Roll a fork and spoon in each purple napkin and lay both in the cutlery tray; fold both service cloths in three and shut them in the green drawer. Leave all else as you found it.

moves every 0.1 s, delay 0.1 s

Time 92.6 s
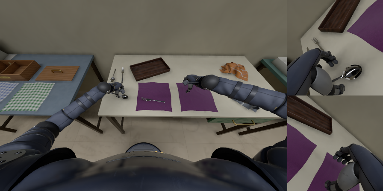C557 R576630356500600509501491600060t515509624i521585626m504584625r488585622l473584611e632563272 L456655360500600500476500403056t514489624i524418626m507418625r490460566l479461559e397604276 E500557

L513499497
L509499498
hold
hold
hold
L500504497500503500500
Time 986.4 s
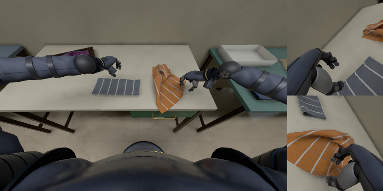C557 R569614344500600500432500573039t515519625i523574626m507574625r490540566l479539559e636554266 L461600363508597524468525409040t515480624i524426626m506426625r490460566l479461560e380540291 E500557

R537497522500490500500
R522499514501494500500
R506500504
R500500500500499499500
hold
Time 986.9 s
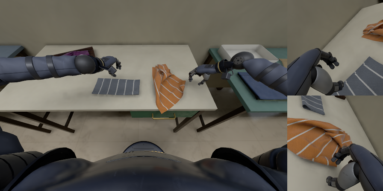C557 R584612352499600500423499563039t515519625i523574626m507574625r490540566l479539559e635554267 L461600363508597524468525409040t515480624i524426626m506426625r490460566l479461560e380540291 E500557

hold
hold
hold
R490500501498496494500t500498500i500502500m500502500
R481501502495491488500e489498527
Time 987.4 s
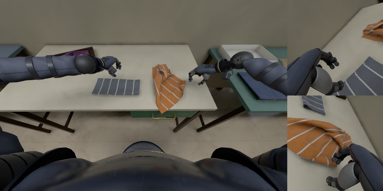C557 R583612353501600499422501562039t515519625i523574626m507574625r490540566l479539559e635554267 L461600363508597524468525409040t515480624i524426626m506426625r490460566l479461560e380540291 E500557

R477502504494489486500m500502500e485497533 L499500501
R479503504494489486500e483498533
R481505502494489486500e481498533
R483505501494489486500
R484506501494490486500
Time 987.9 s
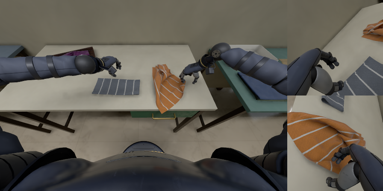C557 R573614354528595491415529543043t515518625i523576626m507576625r490540566l479539559e627553284 L461600363508597524468525409040t515480624i524426626m506426625r490460566l479461560e380540291 E500557

R486507501494490486500
R488508501494489486500
R490508501494489486500
R492508500494489486500
R495509499494490487500
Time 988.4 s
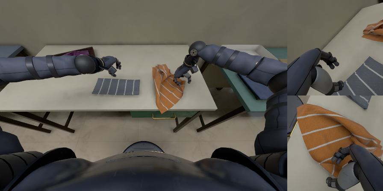C557 R567618354555583489420556520043t515518625i523576626m507576625r490540566l479539559e615553299 L461600363508597524468525409040t515480624i524426626m506426625r490460566l479461560e380540291 E500557

R498512499497494492500
R500514499
R501517498
R502518498
R502515498
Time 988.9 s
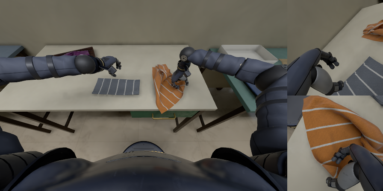C557 R567625354564576490425564512043t515518625i523576626m507576625r490540566l479539559e609555304 L461600363508597524468525409040t515480624i524426626m506426625r490460566l479461560e380540291 E500557

R501510499e500501500
R503505499
R505501500
R508500500
R511500501
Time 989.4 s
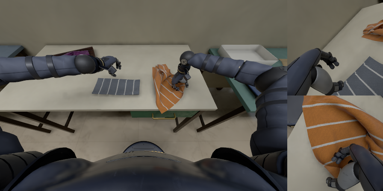C557 R569629353564577490424564512043t515518625i523576626m507576625r490540566l479539559e610557303 L461600363508597524468525409040t515480624i524426626m506426625r490460566l479461560e380540291 E500557

R512500501
R511500501
R509500502
R508500502
R506500503
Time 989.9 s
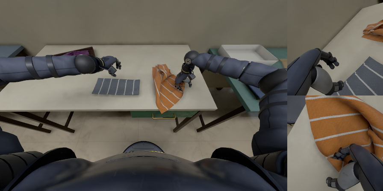C557 R575629354563577490424564512043t515518625i523576626m507576625r490540566l479539559e612557301 L461600363508597524468525409040t515480624i524426626m506426625r490460566l479461560e380540291 E500557

R505500504
R503500505
R503500506
R503500508
R502499509
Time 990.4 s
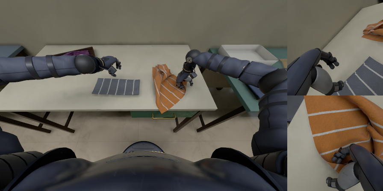C557 R577629357563577490424564512043t515518625i523576626m507576625r490540566l479539559e612557301 L461600363508597524468525409040t515480624i524426626m506426625r490460566l479461560e380540291 E500557

R501499510
R501500510
R500500506
hold
hold
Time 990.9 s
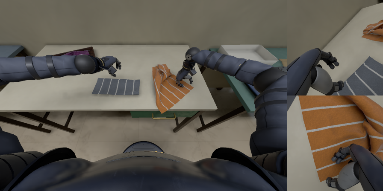C557 R578629361563577490424564512043t515518625i523576626m507576625r490540566l479539559e609557304 L461600363508597524468525409040t515480624i524426626m506426625r490460566l479461560e380540291 E500557

R502496500501502507500t500505500i500495500m500496500
R504493500502505514500t500512500i500488500m500488500
R505492499503506517500t501508499i500496499m500497499
R505492499504505517500t500502500i500497500m500498500
R505496499504506515500t500504500i500494500m500495500e517500482
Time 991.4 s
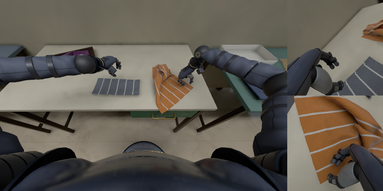C557 R579627361546588490414547520027t515527624i523568625m507570625r490540566l479539559e615558299 L461600363508597524468525409040t515480624i524426626m506426625r490460566l479461560e380540291 E500557

R505501499504507514500t500503500i500495500m500496500
R506503499505507514500t500505500i500494500m500495500
R507503499505507513500t500504500i500494500m500495500
R507503498505508513500t500504500
R506504498505507513500t500504500i500495500m500495500
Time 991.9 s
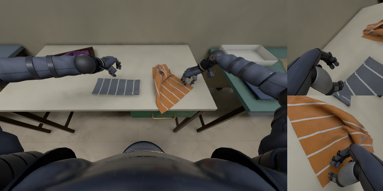C557 R581628361520598494409521535014t515532625i524560626m507562625r490540566l479539559e623560288 L461600363508597524468525409040t515480624i524426626m506426625r490460566l479461560e380540291 E500557

R506504498505507513500t500505500m500495500
R506503499504507513500t500505500m500495500
R504502499502504508500t500508497i499495498m499496498r500500499
Rt500501500i500500499m500499500r499500500
Ri500501500
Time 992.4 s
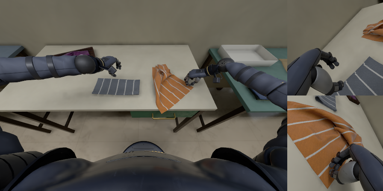C557 R583629361500600500411500545000t515540623i523554625m506555624r490540566l479539559e628563280 L461600363508597524468525409040t515480624i524426626m506426625r490460566l479461560e380540291 E500557

Rr500500501
R500505500
R500510500
R500512500
R501511499501501500500
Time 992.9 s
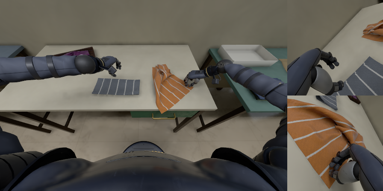C557 R583632361500600500411500545003t515537625i523556625m507556625r490540566l478539559e628564280 L461600363508597524468525409040t515480624i524426626m506426625r490460566l479461560e380540291 E500557

R506507493501505500500
R511503486500508500500
R514503482499510500500t500499500
R514503482499510500500
R513503482500510500500
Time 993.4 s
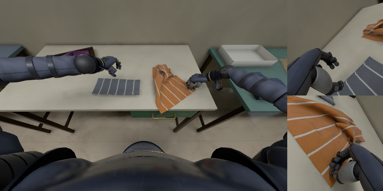C557 R587634355500600500417500556002t515539624i523556625m507556625r490540566l478539559e631563274 L461600363508597524468525409040t515480624i524426626m506426625r490460566l479461560e380540292 E500557

R512503481500511500500t500498501i501500500m499500500
R512503481499510500500
R512503480499510500500
R511503480499510500500
R510503480499510500500t500497501m500499500
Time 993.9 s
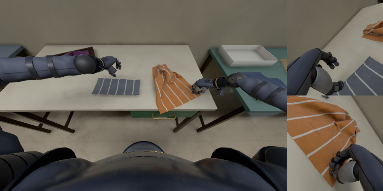C557 R593634345500600501430499571001t515540624i524556625m506556625r490540566l478539559e636559261 L461600363508597524468525409040t515480624i524426626m506426625r490460566l479461560e380540292 E500557

R509503480500511500500t500496501
R508503479500511500500m501499500
R508503478499510500500i499500500
R508503478499510500500t500495501
R507503479499510500500
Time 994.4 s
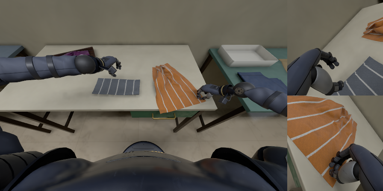C557 R598634335500600501445499583001t515539624i524556625m507555625r490540566l478539559e639553250 L461600363508597524468525409040t515480624i524426626m506426625r490460566l479461560e380540292 E500557

R506503479499510500500
R505503478499511500500m500501500
R504503478499511500500
R504503478500510500500
R503503479500509500500m499500500
